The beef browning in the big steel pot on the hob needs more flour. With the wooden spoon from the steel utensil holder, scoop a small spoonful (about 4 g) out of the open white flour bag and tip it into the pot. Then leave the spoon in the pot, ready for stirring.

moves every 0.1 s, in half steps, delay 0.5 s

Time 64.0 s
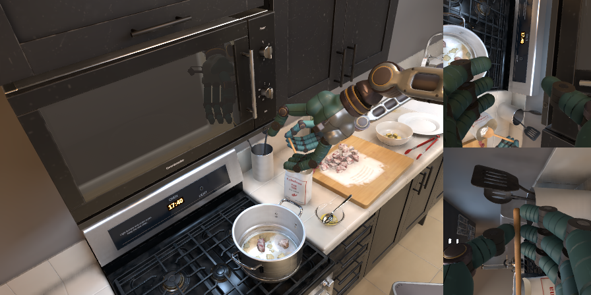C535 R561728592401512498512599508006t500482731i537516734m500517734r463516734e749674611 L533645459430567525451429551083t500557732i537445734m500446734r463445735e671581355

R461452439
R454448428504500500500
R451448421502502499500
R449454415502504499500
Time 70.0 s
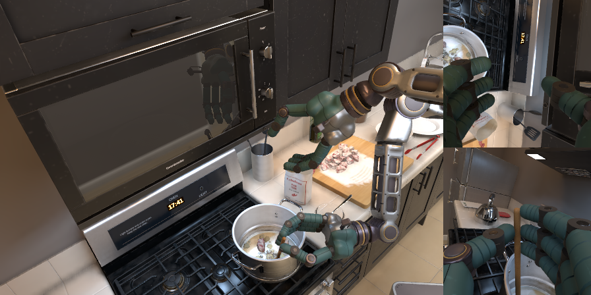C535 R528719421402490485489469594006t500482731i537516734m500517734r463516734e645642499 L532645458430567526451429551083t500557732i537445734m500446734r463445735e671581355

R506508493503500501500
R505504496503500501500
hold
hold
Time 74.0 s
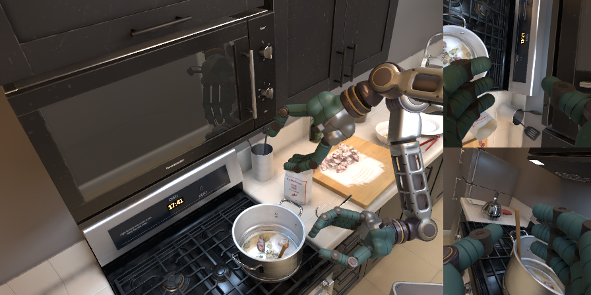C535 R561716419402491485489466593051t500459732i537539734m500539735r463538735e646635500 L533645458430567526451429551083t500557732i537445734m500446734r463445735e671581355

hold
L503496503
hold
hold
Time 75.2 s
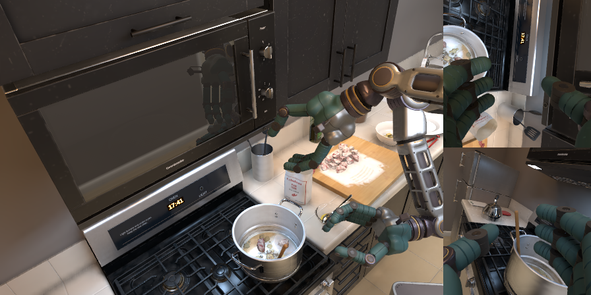C535 R570714419402490486490466594062t500453732i537543734m500544735r463544735e647634499 L533645458430567526451429551083t500557732i537445734m500446734r463445735e671581355

hold
hold
hold
hold
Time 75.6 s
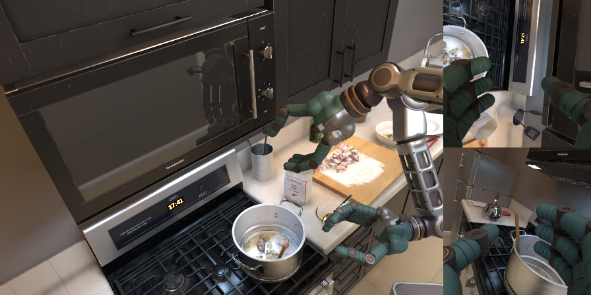C535 R570714419402490486490466594062t500453732i537543734m500544735r463544735e647634499 L533645458430567526451429551083t500557732i537445734m500446734r463445735e671581355

hold
hold
hold
hold
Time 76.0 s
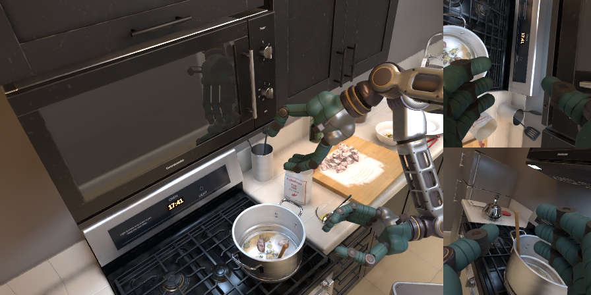C535 R570714419402490486490466594062t500453732i537543734m500544735r463544735e647634499 L533645458430567526451429551083t500557732i537445734m500446734r463445735e671581355

done
